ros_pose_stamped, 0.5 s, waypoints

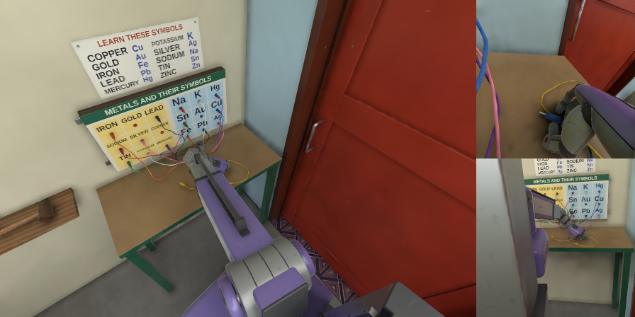R 587 -308 -3, 34 -25 -90, -70 -71 -7, 6, tips 18 29 104, 18 65 104, 6 36 87, -9 31 78, -18 32 71. Base. Camera 12 116 855, 48 -46 -74, -69 -72 0
pose: {position: {x: 0.5875, y: -0.3079, z: -0.0031}, orientation: {x: 0.900, y: -0.378, z: 0.213, w: 0.052}}
gripper: {position: 0.0059}
thumb: {thumb_x: 0.0176, thumb_y: 0.0293, thumb_z: 0.1043}
index: {index_x: 0.0182, index_y: 0.0647, index_z: 0.1039}
middle: {middle_x: 0.0062, middle_y: 0.0358, middle_z: 0.0871}
ring: {ring_x: -0.0085, ring_y: 0.0314, ring_z: 0.0784}
little: {little_x: -0.0185, little_y: 0.0320, little_z: 0.0706}
base: {forward: 0.0000, left: 0.0000, turn_left: 0.000}

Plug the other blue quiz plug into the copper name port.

pose: {position: {x: 0.5881, y: -0.3071, z: -0.0059}, orientation: {x: 0.900, y: -0.378, z: 0.213, w: 0.051}}
gripper: {position: 0.0000}
thumb: {thumb_x: 0.0177, thumb_y: 0.0358, thumb_z: 0.1045}
index: {index_x: 0.0196, index_y: 0.0572, index_z: 0.1036}
middle: {middle_x: 0.0061, middle_y: 0.0359, middle_z: 0.0874}
ring: {ring_x: -0.0086, ring_y: 0.0316, ring_z: 0.0772}
little: {little_x: -0.0174, little_y: 0.0323, little_z: 0.0705}
